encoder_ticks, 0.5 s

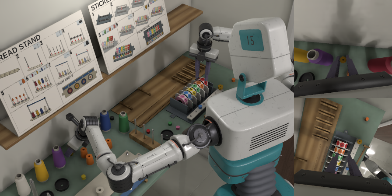R joints 102 20 -88 79 -80 98 115, 506 -79 130, 0 0 -100, -81 -58 0, 36. L joints 125 99 -126 100 -117 67 -134, 433 634 24, 39 32 -86, 62 -78 0, 26. Torso joints 277. Base. Camera -810 832 1382, 68 -32 -66, -44 -90 -2
3207,2274,1047,2950,1137,3162,3354,36,3468,3171,610,3189,720,2813,526,26,277,0,0,2048

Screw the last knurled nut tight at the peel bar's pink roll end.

3207,2274,1047,2951,1137,3162,3354,36,3487,3187,711,3261,737,2947,527,0,277,0,0,2048
